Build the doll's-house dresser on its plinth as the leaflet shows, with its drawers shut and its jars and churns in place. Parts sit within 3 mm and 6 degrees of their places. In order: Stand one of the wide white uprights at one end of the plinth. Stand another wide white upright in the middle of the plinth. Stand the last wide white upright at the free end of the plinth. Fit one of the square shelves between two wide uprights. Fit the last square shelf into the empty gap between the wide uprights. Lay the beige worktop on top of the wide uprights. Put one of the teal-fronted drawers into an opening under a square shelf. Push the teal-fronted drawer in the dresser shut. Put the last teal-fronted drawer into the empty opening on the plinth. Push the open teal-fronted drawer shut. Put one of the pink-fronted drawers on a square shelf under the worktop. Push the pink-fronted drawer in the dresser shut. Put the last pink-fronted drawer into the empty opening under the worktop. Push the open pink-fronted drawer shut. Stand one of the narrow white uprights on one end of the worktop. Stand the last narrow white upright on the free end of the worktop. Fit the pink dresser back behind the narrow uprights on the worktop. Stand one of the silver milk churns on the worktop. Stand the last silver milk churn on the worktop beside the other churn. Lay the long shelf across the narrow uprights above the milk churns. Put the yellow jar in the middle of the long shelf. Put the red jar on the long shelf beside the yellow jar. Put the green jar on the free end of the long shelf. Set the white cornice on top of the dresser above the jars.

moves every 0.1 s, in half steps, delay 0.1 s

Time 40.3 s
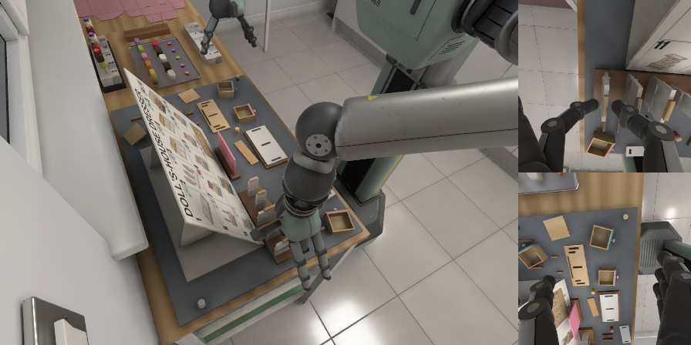C554 R485618449500600500589500546126t500425645i523574647m500574647r477574647e502519517 L526646311501600500454500589016t500518645i523398629m500484646r477397629e593542304

hold
hold
Lt500497500m500503500
Lt500495500m500505500
hold
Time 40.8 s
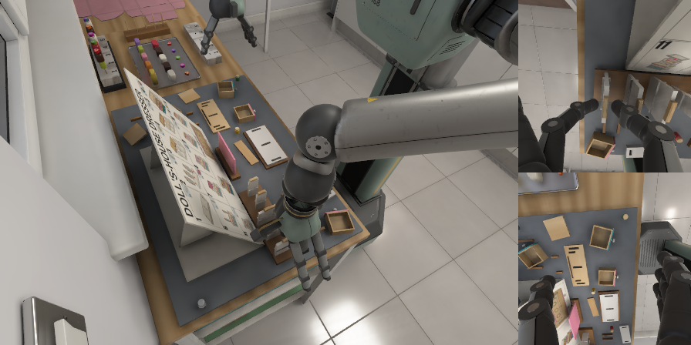C554 R485618449500600500589500546126t500425645i523574647m500574647r477574647e502519517 L526647311501600500454500589014t500517645i523398629m500485646r477397629e593543304

Lt500495500m500505500
Lt500495500m500505500
Lt500495500m500505500
Lt500497500m500502500
